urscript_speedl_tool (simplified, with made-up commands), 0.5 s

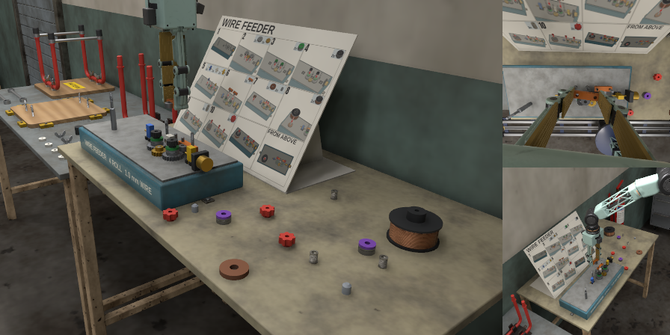R -183 288 1147, 0 100 0, 50 -1 -86, 63. Base. Camera 1308, 0 38 92, 100 -1 0

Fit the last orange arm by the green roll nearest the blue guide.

speedl(in_tool([-0.009, -0.030, 0.055, 0.00, -0.01, -0.22]), a=5)
rq_move(178)
set_base([0.000, 0.000, 0.000])
